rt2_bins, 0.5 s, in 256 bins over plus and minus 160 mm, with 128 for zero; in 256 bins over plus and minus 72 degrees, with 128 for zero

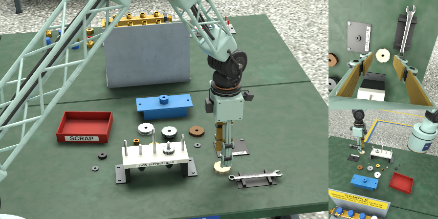R -54 -786 72, 0 0 -100, -80 60 0, 69. Base. Camera -879 233 1137, 60 -56 -57, -69 -72 -3

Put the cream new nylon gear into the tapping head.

0 128 128 123 128 128 156 154 128 128 128
